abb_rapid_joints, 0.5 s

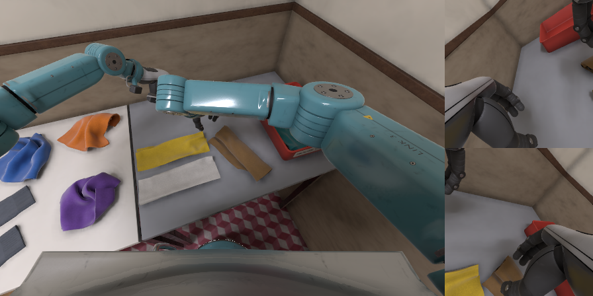R joints 83 -7 -89 75 40 -105 115, 519 52 128, 4 1 -100, 81 -58 2, 39, tips 15 20 124, 21 74 125, 4 74 125. L joints 80 40 -77 73 84 -47 -9, 633 200 128, 2 -6 -100, -78 63 -5, 43, tips 15 -18 124, 21 -76 125, 4 -76 125. Torso joints 293. Base. Head 0 57. Camera 143 1 554, 54 0 -84, 0 -100 0
T_ROB_R: MoveAbsJ [82.6,-7.1,-89.4,75.3,39.5,-104.5,114.8], vmax, fine, tool0;
T_ROB_R: g_MoveTo 39.4;
T_ROB_R: Set_thumb [14.9,19.7,124.4];
T_ROB_R: Set_index [21.2,74.0,125.2];
T_ROB_R: Set_middle [4.2,74.2,125.4];
T_ROB_L: MoveAbsJ [79.7,39.9,-77.5,73.4,84.2,-47.1,-9.4], vmax, fine, tool0;
T_ROB_L: g_MoveTo 43.3;
T_ROB_L: Set_thumb [14.7,-17.9,124.4];
T_ROB_L: Set_index [21.1,-76.2,125.4];
T_ROB_L: Set_middle [4.0,-76.2,125.4];
Set_torso [292.9];
Set_base [0.0,0.0,0.0];
Set_head [0.0,57.3];

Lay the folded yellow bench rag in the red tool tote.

T_ROB_R: MoveAbsJ [82.6,-7.0,-89.4,75.5,39.5,-104.4,114.9], vmax, fine, tool0;
T_ROB_R: g_MoveTo 39.7;
T_ROB_R: Set_thumb [15.1,20.2,124.5];
T_ROB_R: Set_index [21.1,73.4,125.1];
T_ROB_R: Set_middle [4.3,74.3,125.4];
T_ROB_L: MoveAbsJ [79.7,39.8,-77.5,73.3,84.2,-47.2,-9.3], vmax, fine, tool0;
T_ROB_L: g_MoveTo 43.7;
T_ROB_L: Set_thumb [14.9,-18.3,124.4];
T_ROB_L: Set_index [21.1,-75.5,125.4];
T_ROB_L: Set_middle [4.1,-75.5,125.4];
Set_base [-10.4,3.0,4.6];
